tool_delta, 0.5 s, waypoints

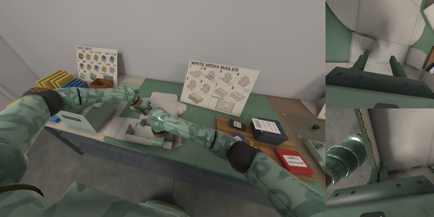R -13 528 261, 0 100 1, 19 -1 98, 3. L -88 525 471, 45 88 17, 89 -42 -19, 60. Base. Head 14 46. Camera 1422, 0 72 70, 100 0 0

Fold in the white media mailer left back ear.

R501499500500501500498 L510496456507508504488 B500500500 E499500
